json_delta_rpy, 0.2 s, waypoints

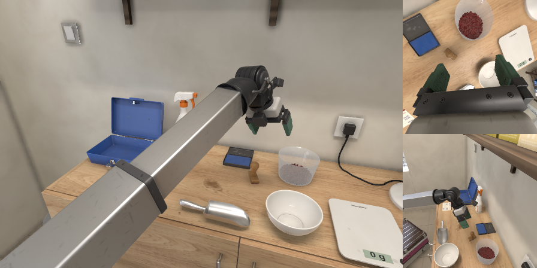R 328 -998 237, 1 -51 -86, -87 -43 24, 94. Camera -162 -505 551, 79 -41 -45, -46 -89 -1

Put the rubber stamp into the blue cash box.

{"arm": {"position": {"x": 20.6, "y": 12.6, "z": -23.1}, "rotation": {"roll": -3.6, "pitch": -2.7, "yaw": -7.9}}}
